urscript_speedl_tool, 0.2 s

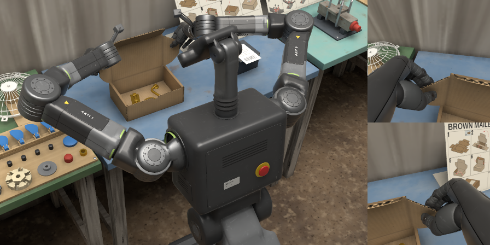R -6 1034 1487, -54 84 6, 8 -2 100, 0, tips 16 40 122, 20 53 123, 4 54 125, -13 55 122, -27 54 109. L -247 1034 1351, 23 84 49, 89 2 -45, 0, tips 16 -40 124, 22 -52 125, 5 -53 125, -12 -54 122, -28 -50 109. Base. Camera 1211, 2 69 72, 100 -3 0

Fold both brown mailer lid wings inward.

speedl(in_tool([0.001, -0.036, -0.004, -0.33, -0.08, 0.61]), a=5) # right
rq_move(255) # right
set_thumb([0.000, 0.000, 0.000]) # right
set_index([0.001, 0.005, 0.005]) # right
set_middle([0.000, 0.000, 0.000]) # right
set_ring([0.000, 0.000, 0.000]) # right
set_little([0.000, 0.000, 0.000]) # right
speedl(in_tool([-0.002, 0.037, 0.000, 0.35, -0.06, -0.62]), a=5) # left
rq_move(254) # left
set_thumb([0.000, 0.000, 0.000]) # left
set_index([-0.001, -0.003, 0.006]) # left
set_middle([-0.001, -0.005, 0.002]) # left
set_ring([0.000, 0.000, 0.000]) # left
set_little([0.000, 0.000, 0.000]) # left
set_base([0.000, 0.000, 0.00])
